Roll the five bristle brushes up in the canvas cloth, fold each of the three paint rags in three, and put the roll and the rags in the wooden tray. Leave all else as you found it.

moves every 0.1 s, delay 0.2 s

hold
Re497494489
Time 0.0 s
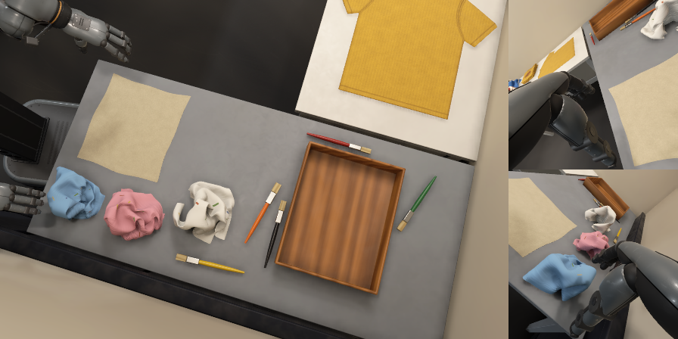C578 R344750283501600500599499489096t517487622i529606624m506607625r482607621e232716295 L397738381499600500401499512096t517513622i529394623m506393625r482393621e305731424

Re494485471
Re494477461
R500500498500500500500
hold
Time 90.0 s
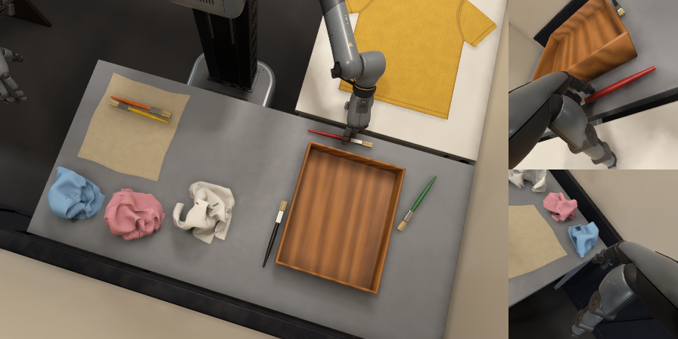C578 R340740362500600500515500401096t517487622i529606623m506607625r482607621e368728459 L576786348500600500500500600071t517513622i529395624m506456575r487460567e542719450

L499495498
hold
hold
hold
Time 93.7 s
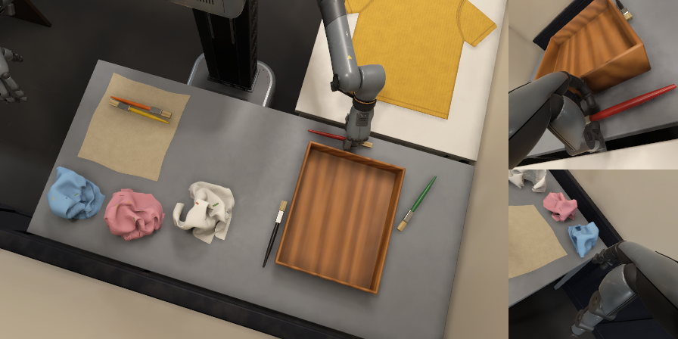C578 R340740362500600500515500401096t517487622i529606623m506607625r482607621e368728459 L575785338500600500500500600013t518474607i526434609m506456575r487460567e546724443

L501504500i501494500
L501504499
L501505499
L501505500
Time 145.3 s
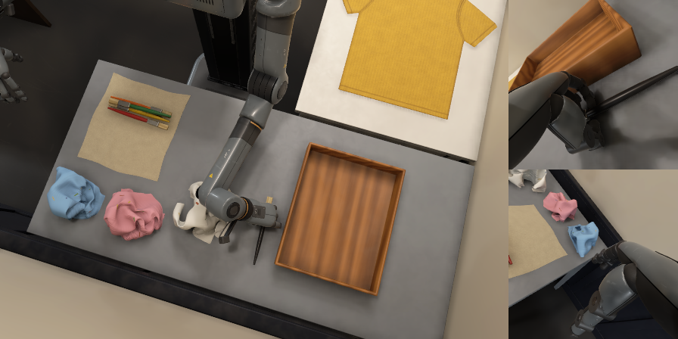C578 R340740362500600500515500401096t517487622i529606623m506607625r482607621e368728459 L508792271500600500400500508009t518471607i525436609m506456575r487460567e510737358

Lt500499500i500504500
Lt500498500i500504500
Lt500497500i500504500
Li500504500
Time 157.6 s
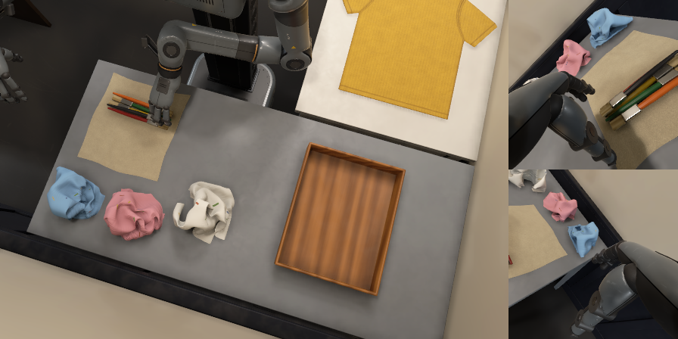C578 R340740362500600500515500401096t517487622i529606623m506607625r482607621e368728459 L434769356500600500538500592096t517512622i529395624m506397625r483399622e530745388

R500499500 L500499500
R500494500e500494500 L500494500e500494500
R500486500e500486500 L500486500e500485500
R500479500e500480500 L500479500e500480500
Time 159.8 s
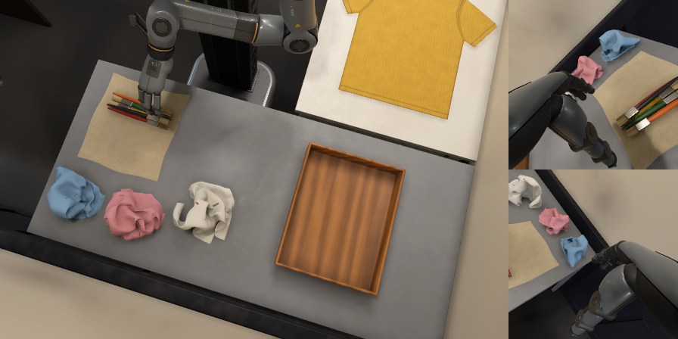C578 R340715362500600500515500401096t517487622i529606623m506607625r482607621e368703459 L434744356500600500538500592096t517513622i529394623m506393625r482394621e530720388

R525521506500504500500t500511501i499489501m500488500r501488500 L502511504499500501500t500484501i499515501m500512500r501512500
R534527508500505500500t500511501i499489500m500488500r501489500 L503513506t500488500i499511500m500512500r501512500
R538529508500507500500t500512500i499489500m500488500r501488500 L503514506499500501500t500490500i499509500m500512500r501512500
R537529508500507500500t500512500i499488500m500488500r501488500 L503515506499500500500t500488500i499511500m500512500r501512500
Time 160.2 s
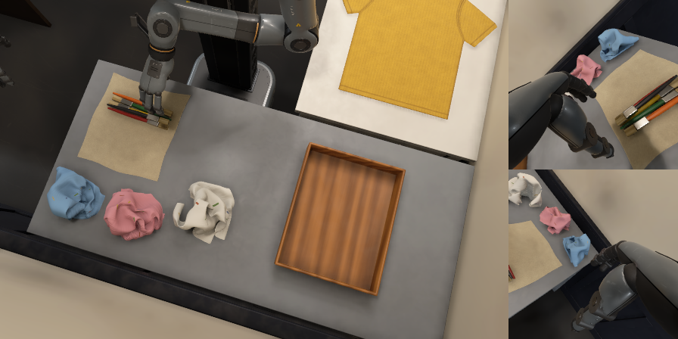C578 R346720364500600500512500401087t517495624i528598625m506599625r483599621e373704464 L434747357500600500538500592079t517500624i528407625m506401625r483402621e532720389

R528523506500505500500t500512500i499488500m500488500r501488500 L502512504499500500500t500487500i499510500m500512500r501512500
R518516504500503500500t500511500i499488500m500488500r501488500e537515497 L501508503t500489500i499510500m500512500r501512500
R513513503500502500500t500510500i499488500m500488500r501488500e562531473 L500506502t500491500i499510500m500512500r501512500
R515512502501502500500t500509500i500495500m500493500r500495500e578532457 L501506502499500500500t500499500i499506500m500505500r500505500
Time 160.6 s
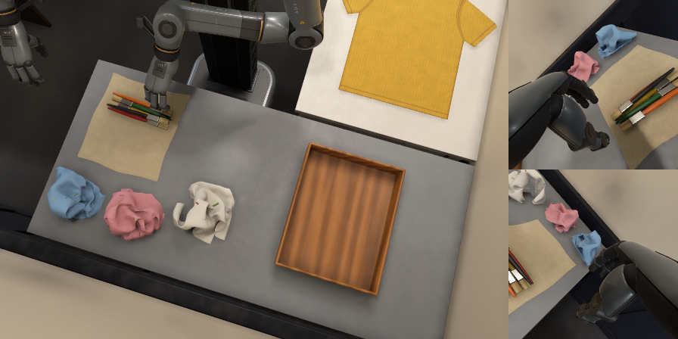C578 R360731367500600500503500400062t517507624i527585625m506586625r484585621e387706472 L435753359499600499538502592055t517488624i527418625m506415625r484415621e534720390

R518512502501502500500t500508500i499495500m500495500r500495500e573518458 L502506502t500498500i500504500m500505500r500505500
R524518504501503500500t500503500i500497500m500497500r500497500e563501477 L502509503i500503500m500501500
R529525507501504500500t500503500m500497500r500497500e543487510 L502513505499500501500t500495499i500505499m500502500
R526529509500505500500t500505499i500496499e519481533 L501515506t500498500i500501500m500502500
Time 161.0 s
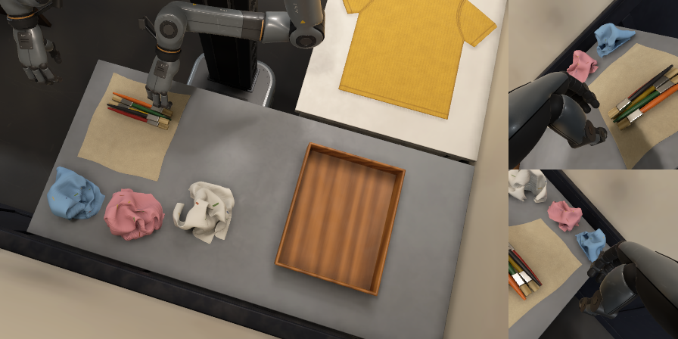C578 R367737368500600499498499400036t517520624i526573625m506573625r485574621e417717458 L435756360499600497538503592036t517480624i526429625m506426625r485427621e535719391

R521530511499504500500t500501500i500499500e504480538 L500515506i500499500
R517529510499503500500e497482534 L500516504
R514529508499502500500t500499500e493483529 L501516503
R514529508499502500500e491485525 L501516503
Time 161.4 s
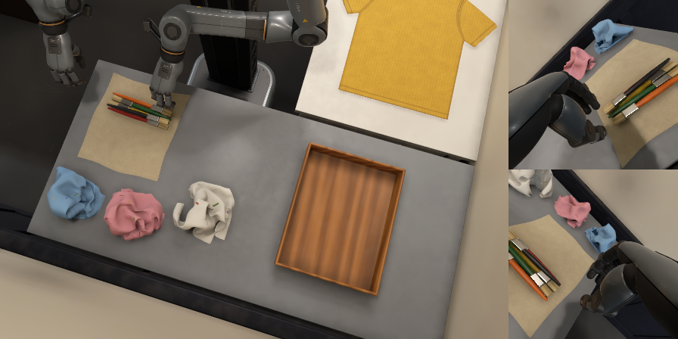C578 R378749372500600499491499400028t517525623i526569624m506570625r485571621e428710468 L436762363498600496538504592030t517477624i526431625m506429625r485430621e537719392

R513528509499503500500e490486522 L501515504
R513528510499503500500e490488518 L501515504
R513528510499502500500e490489515 L501516504
R513528509499502500500e491491512 L501516504
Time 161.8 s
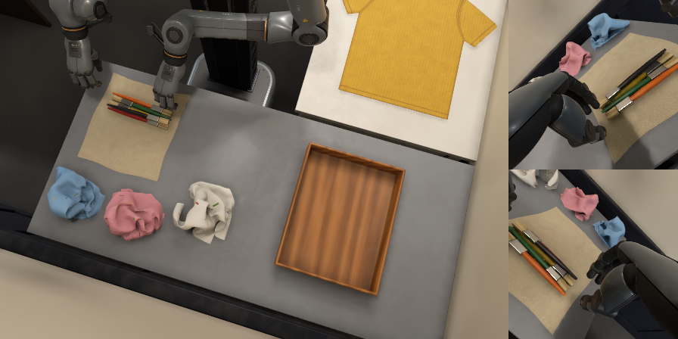C578 R384762375500600498487498401030t517524623i526570625m506570625r485571621e425703479 L436769364498600496538504592031t517477624i526430625m506430625r485430621e537719393

R513528508499502500500e492493508 L500515503
R511523507499502500500e496496505 L500512503
R507515505e499498503 L501508502
R504508503e500499501 L501504502
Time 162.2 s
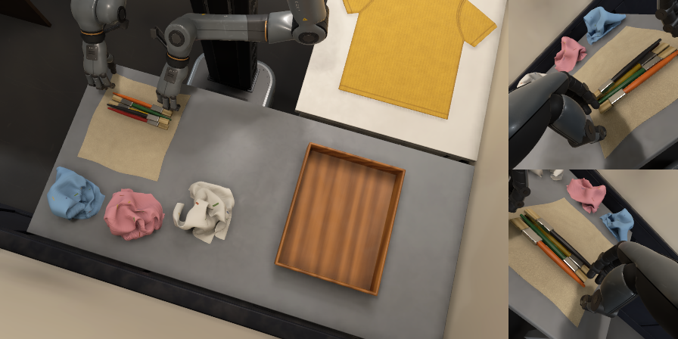C578 R389774379500600497484497401030t517524623i526570625m506570625r485571621e421699484 L437776366498600496538504592031t517477624i526430625m506430625r485430621e537719393

hold
hold
hold
R500503499e497502500 L499504499
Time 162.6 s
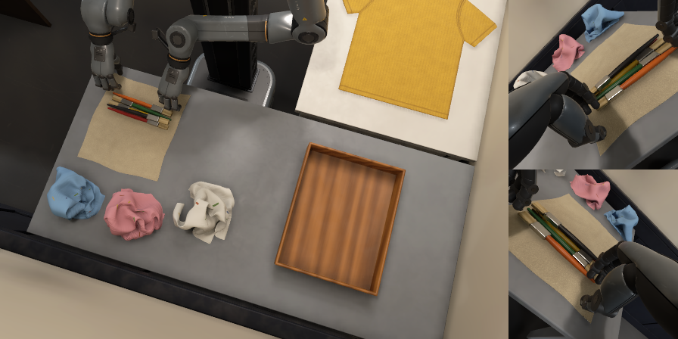C578 R392778381499600496483496402030t517524623i526570625m506570625r485571621e420699484 L437778367498600496538504592031t517477624i526430625m506430625r485430621e537719394

R500507498e493503499 L499509499
R500512497e490505497 L500514498
R499514496e493506495 L500516498
R500513498e498505495 L499515498
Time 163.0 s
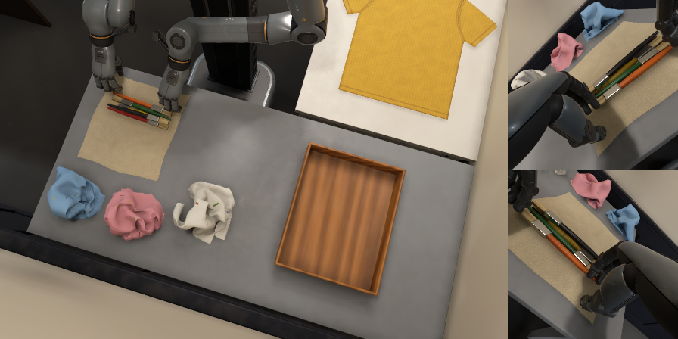C578 R392780380500600497483497402030t517524623i526570625m506570625r485571621e419699484 L437781366498600496538504592031t517477624i526430625m506430625r485430621e536719393

R500510499e500503496 L500511499
R500507499e497502498 L501507500
R500505500e495501500 L501506500
Rm500501500e497501500
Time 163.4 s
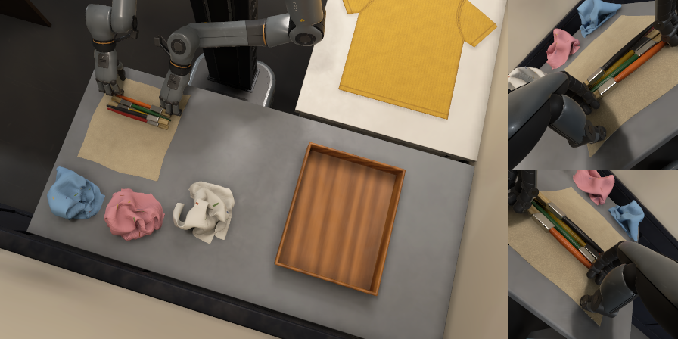C578 R391785379499600496483496402030t517523623i526570625m506569624r485571621e417702482 L436786366498600496538504592030t517477624i526430625m506430625r485430621e535720393

hold
Lt501501500
Rt500500501
hold
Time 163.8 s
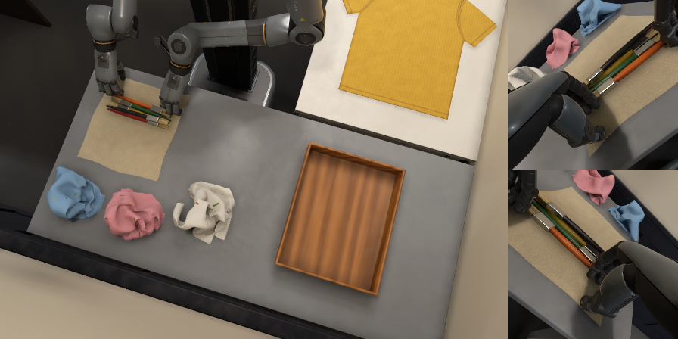C578 R392785379499600497483497402030t517523623i526570625m506570624r485571621e416702482 L436786366498600497538504592030t516476624i526430625m506430625r485430621e535719393

R500503500 L501504499
R500502500m500501501 L501502499
hold
Lt501501501
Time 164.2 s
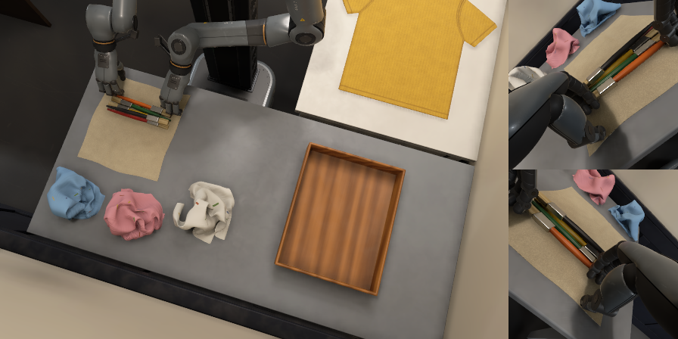C578 R392785379499600497483497402030t517524624i526570625m506570624r485571621e416702482 L436786366498600497538504592030t516476623i526430625m506430625r485430621e535720393

hold
Rm500500499
hold
Rt500503500i500498500m500497500r500498500 Lt501498500i500503500m500502500r500502500
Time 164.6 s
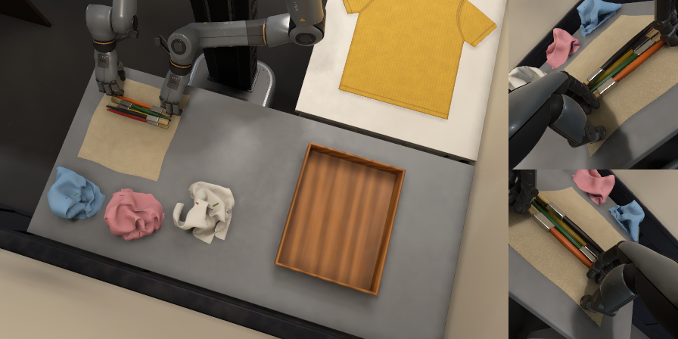C578 R392785379499600497483497402030t517524624i526570625m506571625r485571621e416702482 L436786366498600497538504592030t517476624i526430625m506430625r485430621e535720393

Rt500506500i499495500m500496500r500495500 Lt500494500i499506500m500505500r500505500
Ri499495500m500495500r500495500 Lm500505500
Rt500506500i499494500m500495500r500494500 Lt500494500i499506500m500505500r500505500
Rt500506499i499494500m500495500r500494500 Lt500494500i499506500m500505500r500505500
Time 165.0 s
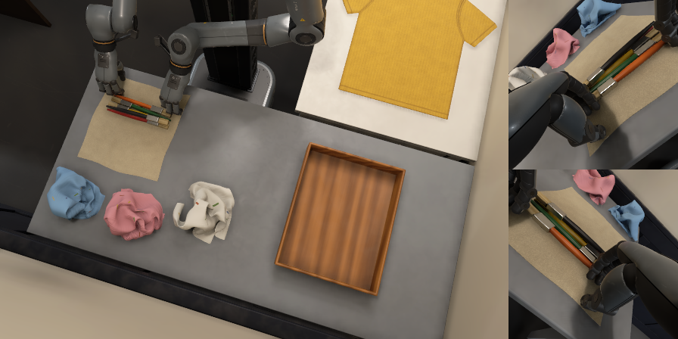C578 R392785379499600497483497402025t516526624i525567625m506567625r486568621e416702482 L436786366498600497538504592024t517474624i525434625m506433625r486433621e535720393

Rt500507499i499494500m500495500r500494500 Lt500494500i499506500m500505500r500505500
Ri499494500m500495500r501494500 Lt500494500i499507500m500505500r500505500
Rt501505500i499494500m500495500r501494500 Lt501494500i499507500m500505500r500505500
Ri499494500m500495500r501494500 Lt501493500i499507500m500505500r500505500
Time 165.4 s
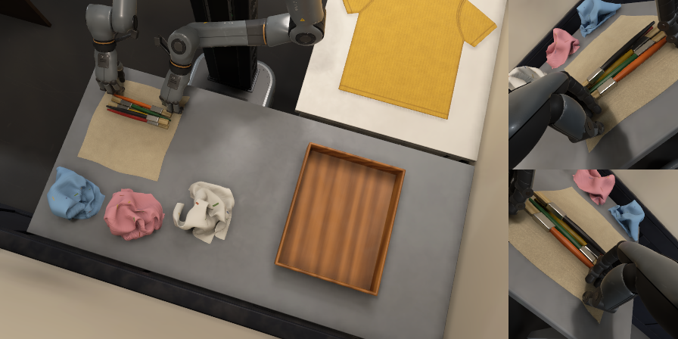C578 R392785379499600497483497402012t516532623i525559625m506561625r486560621e416702482 L436786366498600497538504592012t516469624i525441625m506439625r486439621e535720393

Rt501504500i499493499m500495500r501494500 Lt501493500i499508499m500506500r500505500
Rt500505500i499493499m500495500r501494500 Lt500493499m500506499r500505500
Rt500505500i500494499m500495500r501494499 Lt500492499m500506499r500506500
Rt500505500m500495500 Lt500496499m500505500r501506500
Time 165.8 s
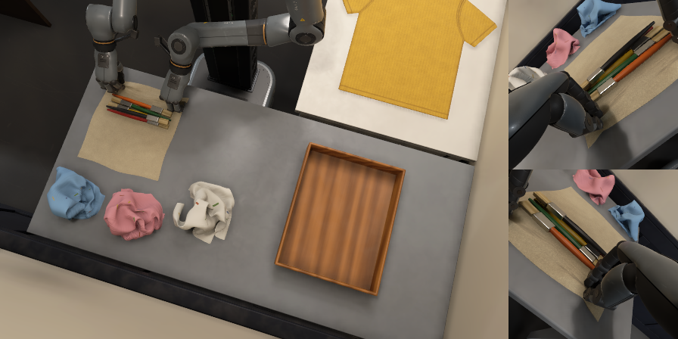C578 R392785379499600497483497402001t517536624i524552625m506555625r487553621e416702482 L436786366498600497538504592000t517463625i524449625m506446625r487445621e535720393

Rt500506500m500495500 Li500502499m500504500r500505500
Rt500507500m500496500r500499500 Lt501492498i500504499m500500499
Rt500508499 Lt501487497i499506498m500501499
Rt501507498i500497499m500497499 Lt502485495i499507497m500501498
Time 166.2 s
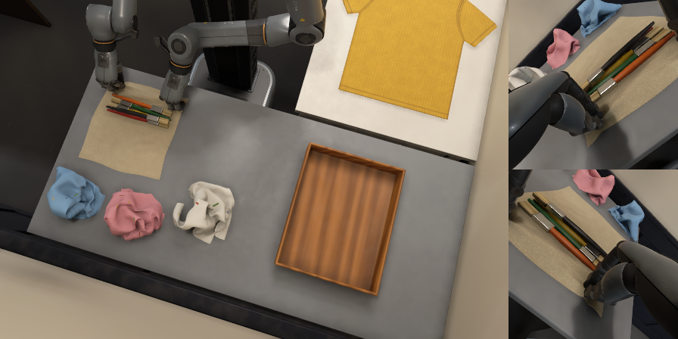C578 R392785379499600496483496402000t516539625i524549625m506550625r487548621e416702482 L436786366498600496538504592000t516463625i524451624m506450625r487451621e535720393

Rt502512496i499493498m500496498 Lm500502499
Rt502513495i499492497m500495498
Lt502487496
Rm500496498
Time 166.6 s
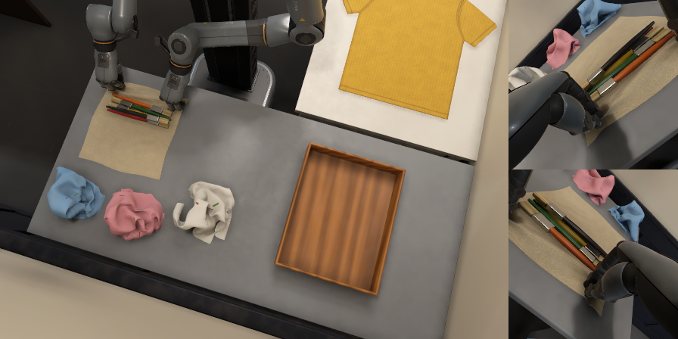C578 R392785379499600497483496402000t516541624i524550625m506548625r487548621e416702482 L436786366498600496538504592000t516460624i524449625m506449625r487452621e535720393

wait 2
R499501500t502515495i499491497 L501501499t502485495i499510496m500504498
R499499500t504523491i499486494m500493496 L501500499t503477491i499515494m500506497
R499497499t505529487i499483492m500491495 L500497499t504472487i499518492m500508496
R500495499t505529487 L500495499t504472487
R500494499 L500494499
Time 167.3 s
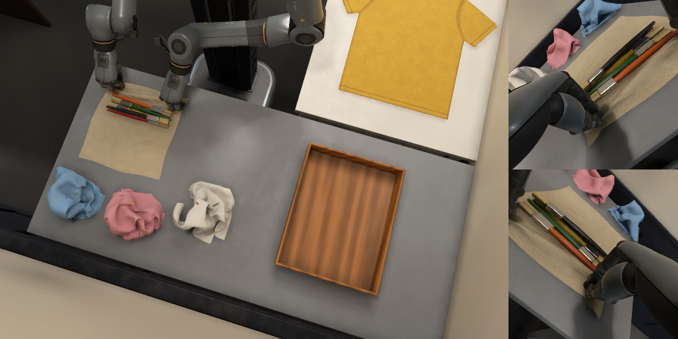C578 R391785379500600497483497402000t515541624i524548624m506548625r487548621e416702482 L436786366498600496538504592000t516459624i524450625m506448625r487452621e535720393

R500493499 L500493499
R500493499501501500500 L500493498501499499500
R500492497503501500500t502500499i500502500m500503499r500504500 L499492497503500499500t506477489e499500495
R499491495504500499500 L498491495504500498500
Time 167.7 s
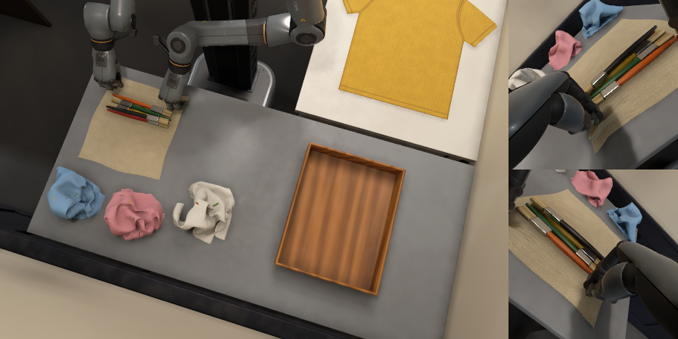C578 R391782378499600497483497402000t515542624i524549624m506548625r487548621e415701483 L436783365498600497538504592000t514455622i524451624m506449625r487452621e536719393

R498491494505500499500t502501500 L498491494504500498500t503499500i500500499m500501499r500496500
R498493496505500499500t502514495i499493497m500497498 L499493496504500498500
R499495497t502509497i500495498m500498499 L499495498503500499500t503494498i500504498m500503498
R500497499501500500500t501503499i500498500m500499500 L500497499t503490496i499507497m500504498
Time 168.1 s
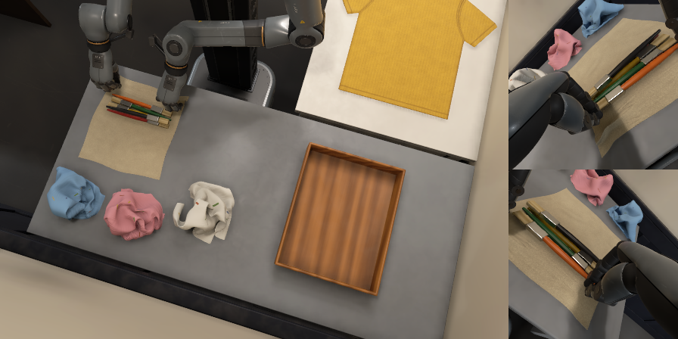C578 R391778377501600503482503402000t516541624i524552625m506551624r487552621e414702482 L436779363501600502538498593000t515456623i524449625m506448625r487450621e535720391

Lt502494498i500504499m500503499
Ri500498499 L500500500t501500500i500501500m500501500
Rt501502499i500499499
Lt501501500m500501500
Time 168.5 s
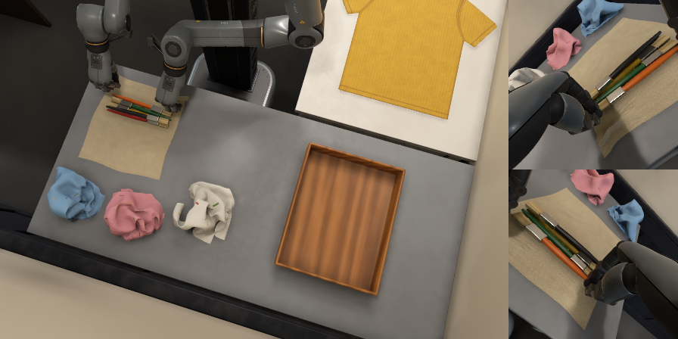C578 R391777376501600505482505402000t516542623i524552625m506551625r487552621e413703481 L436778363502600504538495592000t515455623i524448625m506448625r487448621e535720391

Rt501503499 Lt501500499i500501499
Rt501504498i500498499
Rt500504499 Lt501499499
R500501500 Lt501498499i500501500m500500499
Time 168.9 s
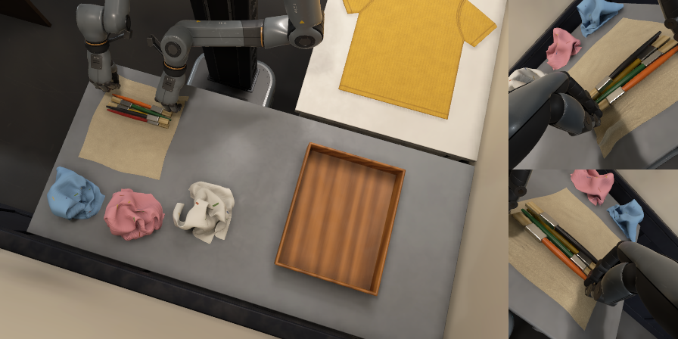C578 R391777376501600505482505402000t516541623i524552625m506551625r487552621e413703481 L436778363502600504538495592000t515457623i524448625m506448625r487448621e534720391

R500503499 L500503499
R500506499499500500500t501504499 L500506499499500500500
R499509499497500500500 L499509498498500501500
R499511499497500501500 L499511498497500501500
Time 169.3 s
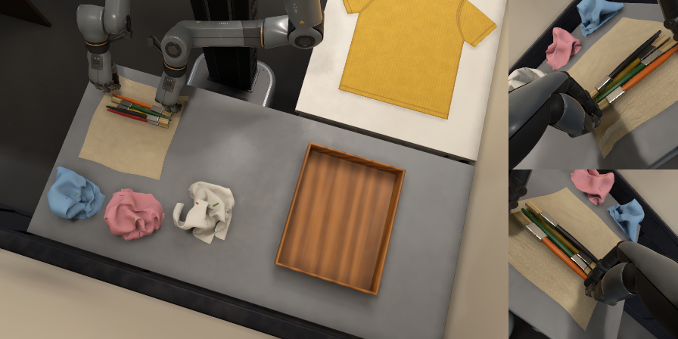C578 R391778376501600505482505402000t516542623i524552625m506551625r487552621e413703481 L436779363501600504538496592000t515457622i524448625m506448624r487448621e534720391

R500512499498500501500 L499511498497500501500
R500510498498500500500 L500510498498500501500
R500508499 L500508499
R500506500 L500507500t500499499
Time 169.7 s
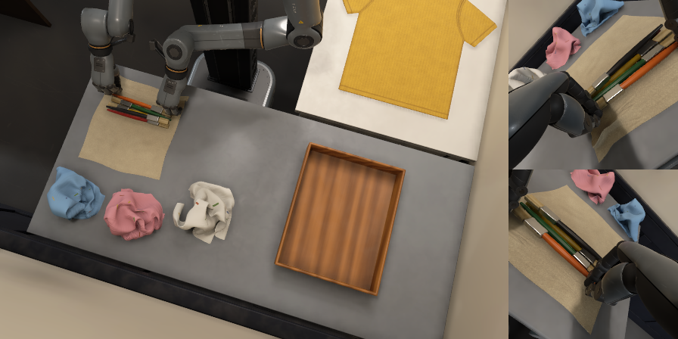C578 R391783375500600501482501402000t516542623i524553625m506551625r487552621e414704480 L435784362500600500538500593000t515457622i524448625m506448624r487448621e534720391

R500505500 L500505500i500500499
L500502500
R500501501t501506498i499493498m500495499r500496500 L500501500t502492498i499508498m500502500r500504500
Rt502516495i499488496m500492498 Lt503483494i499514496m500505498
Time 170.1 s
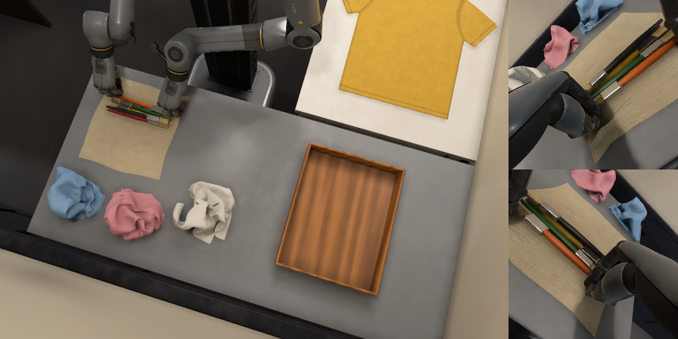C578 R390785375500600500482500402000t516542623i524553625m506551625r487552621e414705479 L435786362500600500538500593000t515458622i524448625m506448624r487448621e533720391

Rt504525489i499483493m500490496 Lt504476490i499518493m500507497
Rt504527487i499482492m500490495 Lm500507496
Rt505527488m500491495 Li499516492
hold
